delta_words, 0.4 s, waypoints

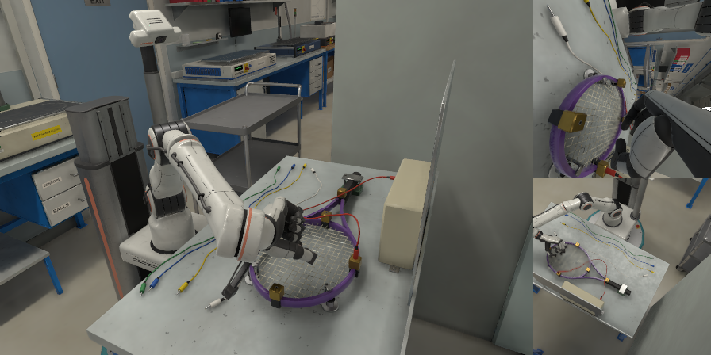R 67 511 661, 74 62 27, -38 5 92, 8, tips 24 45 154, 25 89 156, 9 61 105, -14 57 94, -31 56 84. Base. Camera 619, -2 44 90, 100 5 0

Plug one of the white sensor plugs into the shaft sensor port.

R left 83 down 9 away 12 tipnear 13 ccw 6 tipleft 23 open 1t500500500i500500500m500500500r500501499l500500500 B501500500
